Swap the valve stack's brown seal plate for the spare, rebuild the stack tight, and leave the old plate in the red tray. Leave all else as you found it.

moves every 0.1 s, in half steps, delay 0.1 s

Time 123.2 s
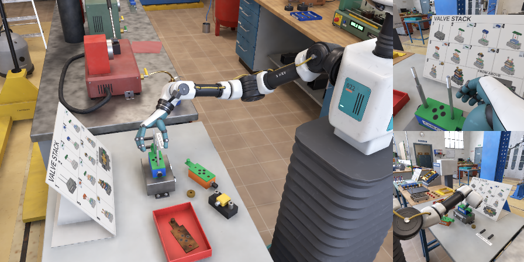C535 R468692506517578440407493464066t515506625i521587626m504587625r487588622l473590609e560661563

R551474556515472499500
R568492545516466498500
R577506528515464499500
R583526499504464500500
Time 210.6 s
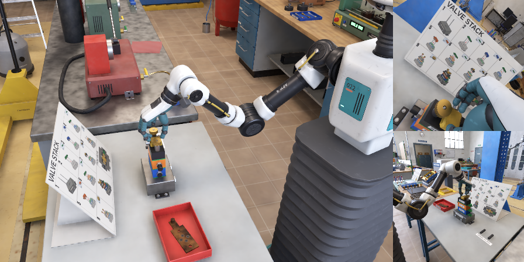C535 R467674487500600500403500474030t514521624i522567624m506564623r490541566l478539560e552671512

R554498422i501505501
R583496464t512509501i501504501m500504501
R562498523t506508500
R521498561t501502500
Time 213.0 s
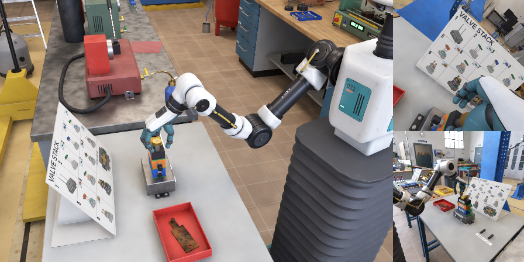C535 R478674478500600500404500474036t516521625i523572625m506572625r490541566l478539560e559677504

R489498579t499500500
R476498582
R455500545m498488498
R438498496i498491499m500496499
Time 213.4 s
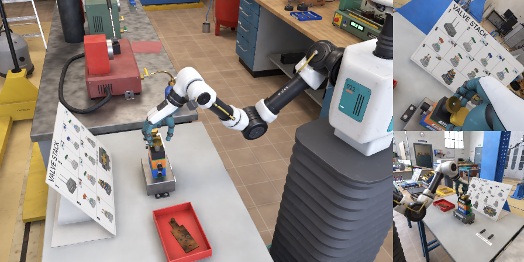C535 R473675491500600500404500474037t515521625i524575626m506572625r490541566l478539560e555675519

R457494431m500499500
R500496399i500499500m500501500
R556496421i500501500
R584496462t514508500i500501500
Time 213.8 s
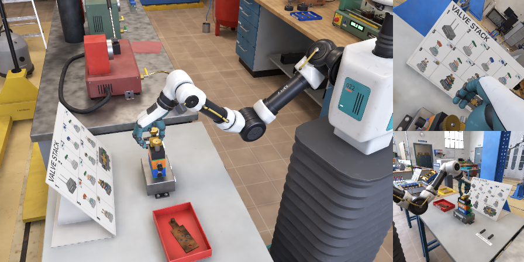C535 R470674478500600500404500473043t509514625i524572625m506572625r490541566l478539560e554673503

R562496523t509510499
R521498556t502503499
R496498553t499500500
hold
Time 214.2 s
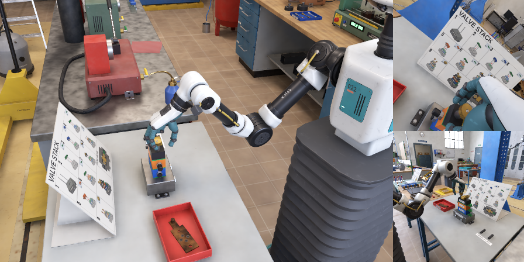C535 R477674483499600500404499473040t516522624i524572625m508582627r490541566l478539560e557677510

Rm498489498
R508498505i499497500m499488498
Ri499495500m499487498
Ri499494500m499485497
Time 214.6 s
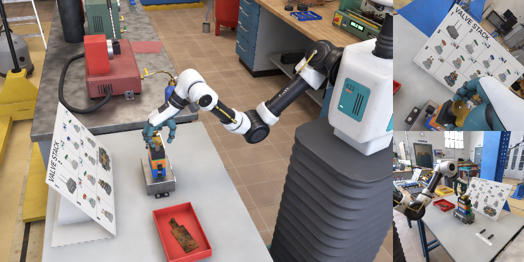C535 R476674484499600500404499473042t515521624i525577626m506581627r490541566l478539560e557676512

R503500520i498493499m499483496
R496500546i498492499m500482495
R475500548m500482495
R444498517i497487498
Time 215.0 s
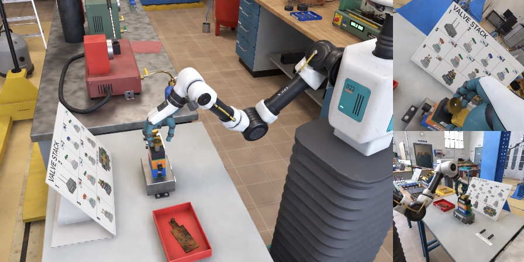C535 R474674490500600500404500474034t515521624i524577626m506564623r490541566l478539560e556675518

R443496462i498489498m501504502
R474496409i501500500m501509503
R528498406i501504501m501510503
R575498439i501505501
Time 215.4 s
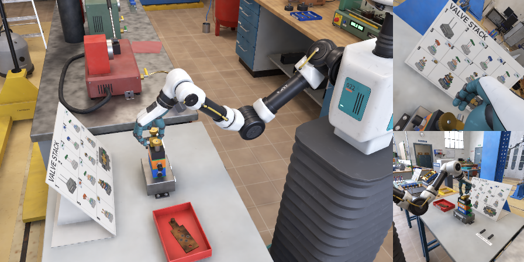C535 R468674481501600501404501474043t501511623i523569625m507570625r490541566l478539560e553672505

R577496490t517512501
R543498541t505505500
R507496557t501501500
R495498543m499499500
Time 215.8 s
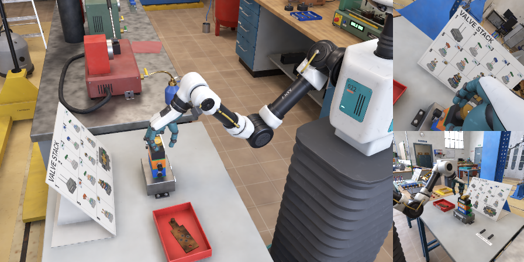C535 R478674481500600499404499473038t516522624i523572625m510578626r490541566l478539560e558677509

Rt499499500m496493498
Rm497488497
Rm497486497
R506498511m498485497
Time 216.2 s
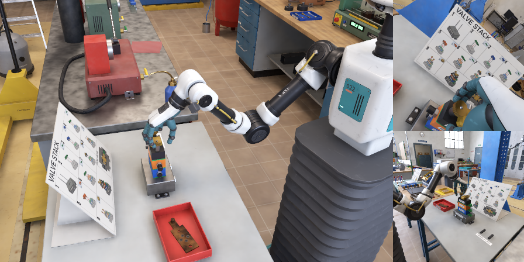C535 R476674484500600500404500473042t516521624i525575626m507581627r490541566l478539560e557677512

R500498534m498484496
R486498554i498496499m499482496
R457498540i497493499m500482495
R436498494i497487499m501495499
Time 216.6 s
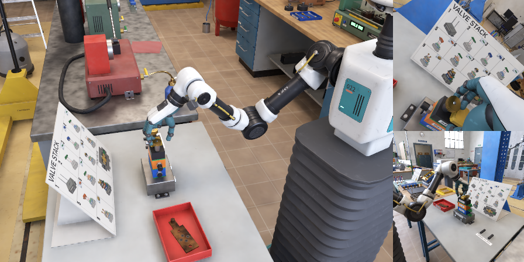C535 R473675491500600500404500474033t515521624i523574625m505564623r490541566l478539560e555675519

R455496432i500496500m501506502
R500496399i501501500m501509503
R555496419
R586496461t515505501m500504501
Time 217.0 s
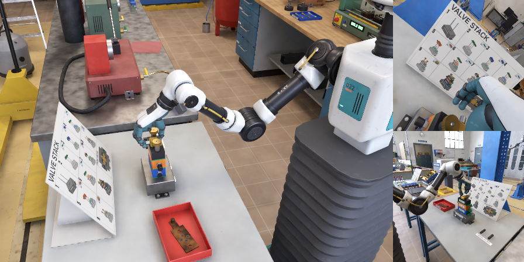C535 R470674479501600500404501473043t507513624i524571625m506571625r490541566l478539560e554673503

R564496521t511510500
R523498560t502503500m500501500
R487498580
R474498583t498499500
